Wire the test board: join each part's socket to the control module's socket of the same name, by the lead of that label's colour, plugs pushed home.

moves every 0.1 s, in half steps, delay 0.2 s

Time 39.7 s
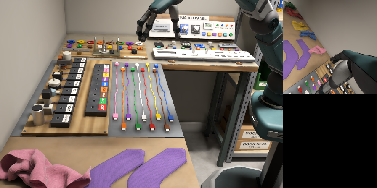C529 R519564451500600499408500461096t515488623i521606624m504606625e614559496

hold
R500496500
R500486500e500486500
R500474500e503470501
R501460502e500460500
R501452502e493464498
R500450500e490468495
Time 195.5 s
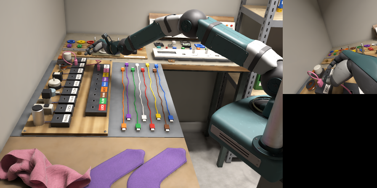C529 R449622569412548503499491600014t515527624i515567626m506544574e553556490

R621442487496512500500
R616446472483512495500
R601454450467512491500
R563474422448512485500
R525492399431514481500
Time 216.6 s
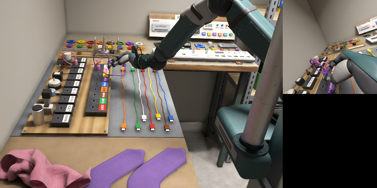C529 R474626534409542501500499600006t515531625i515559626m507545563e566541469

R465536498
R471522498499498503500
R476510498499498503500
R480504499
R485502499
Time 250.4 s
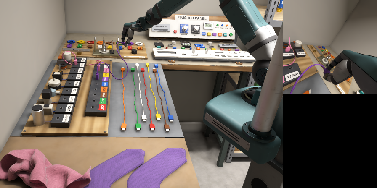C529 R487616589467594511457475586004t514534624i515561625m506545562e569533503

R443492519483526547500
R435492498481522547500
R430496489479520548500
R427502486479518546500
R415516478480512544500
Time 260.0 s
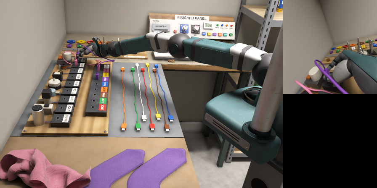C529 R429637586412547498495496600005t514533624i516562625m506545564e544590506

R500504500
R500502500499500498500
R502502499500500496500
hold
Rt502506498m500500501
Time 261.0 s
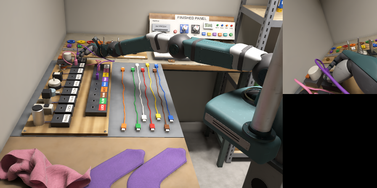C529 R429637586412548498495495600005t515533624i516562625m506545564e544591506

Rt501509498i501490497
Rt502512496i502488496
R500500500t502514496i502487496m500500499
R500496500
R500494500t501511497i501489497
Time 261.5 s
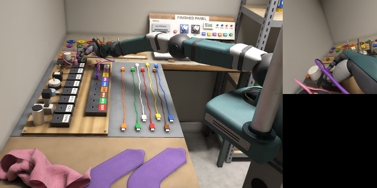C529 R429638586412548498495495600005t515534624i516561625m507545563e544591506

R500494500t501507498i501493498
R501494502t501505498i501494498
R501494502m500500501
R500494500
hold
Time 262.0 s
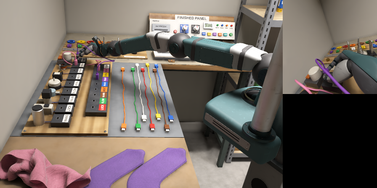C529 R429637586413548498495495600005t515533624i516562625m507545563e544590506

hold
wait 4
R509480501
R522460501500502500500
R549448499500504500500t501507499m500500501
R575450496500506500500
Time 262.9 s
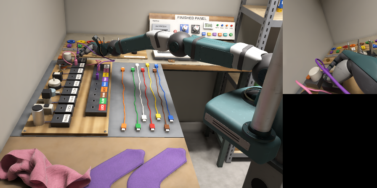C529 R430635586413548498495495600005t515533624i516561625m507545564e545586507

R593450493499508498500t501508498i501493498
R602450494499508498500t501509498i501491498m500500499
R602452494500508500500t501511497i501490497
R602452494500510500500t501512496i502488496
R600452493499510498500t501513496i502487496
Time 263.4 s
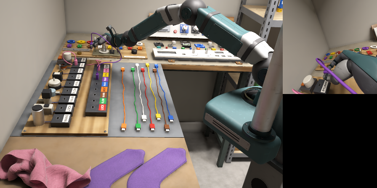C529 R453620585412548504501495600005t515533624i515562625m507545564e556548505

R600452495499510498500i502486496
R588458495499510498500t502514496
R571468497500508500500
R542480499
hold
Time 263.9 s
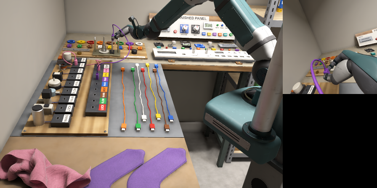C529 R476609584413548510509495599004t515533624i515561625m507544563e568532500

Rt502510497i502490496m500501499
Rt501505498i501494498
Rm500500501
hold
R500500500499500498500
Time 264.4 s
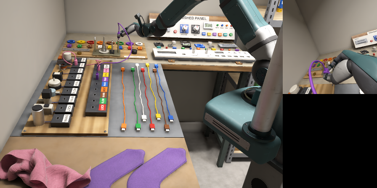C529 R482606584413548512511495599006t515533624i516561625m507545562e571529499

R500506500502498493500
R497510499508494486500
R496518500513490478500
R496526500517486470500
R497530499519482465500
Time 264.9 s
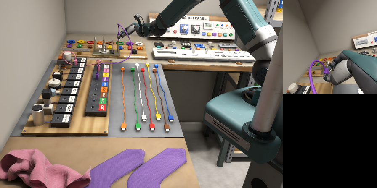C529 R481608584417554512508491599005t515533624i516561625m507545564e570529499

R497530499520480463500
R497528499519480465500
R499528498517480466500
R499526498519480465500
R502526499520478467500
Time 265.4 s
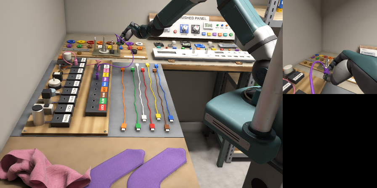C529 R481616584434574511488476596005t515533624i516561625m507545564e569531501

R502528499518478468500
R502526499518478468500
R504524499518478468500
R504524500518476468500
R504524500518476468500
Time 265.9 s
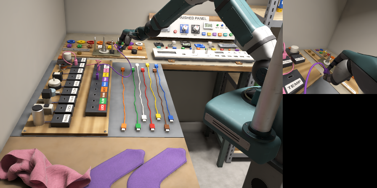C529 R483624584457589514461467586006t515533624i516561625m507545564e567534502

R504524500518476468500
R505522502516474469500
R507520502516474469500
R507518502516474469500
R507518502516472469500
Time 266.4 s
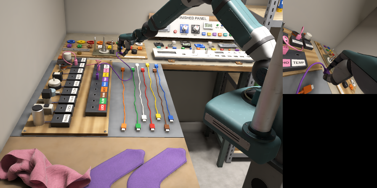C529 R485631584481596523433471568006t515533624i516561625m507545564e565537503

R507520502517472470500
R505518502515472471500
R505516502515472471500
R506516504515472471500
R506514504514474474500
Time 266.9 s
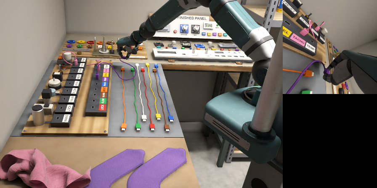C529 R487636585503593537410486542006t515533624i516561625m507545564e563540505

R505512502509478479500
R503512503507488489500
R504518505
R503528509
R505536513500502500500
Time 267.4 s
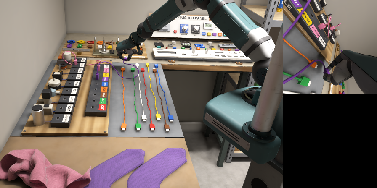C529 R489639587511588547403500524006t515533624i516561625m507545564e562542505

R503534514
R503526514500502500500
R504516511
R503510509500502500500
R503504508
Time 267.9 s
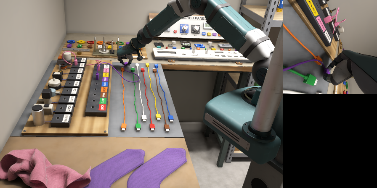C529 R490647590512588547403500525006t515533624i516561625m507545564e560548509

R501502504
hold
hold
Rt500504499i500496499
R500498500t500501500i500499500
Rt500498500i500502500
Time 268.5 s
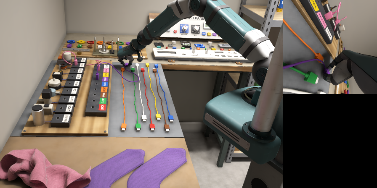C529 R490649591513588546404500526006t515532624i515561625m507545564e560549510

Rt500496500i500504500
Rt500496500i500504500
R501498502m500500501
R501490502m500501503
R500482500t501498500i500501500m500500506
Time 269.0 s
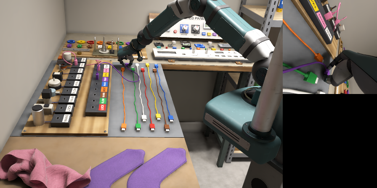C529 R490649591513588546404500526012t514528624i515566625m507545564e560549510

R499476498
R499470498m500499506
R502456499m500499504
R502448499m499499504
R500464500
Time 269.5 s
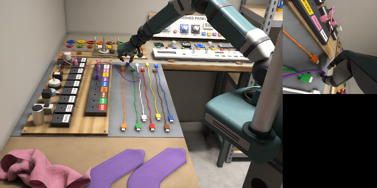C529 R490641591513588547404500526014t515526624i515567625m507544572e562545508

R498486501
hold
hold
R502500499
hold
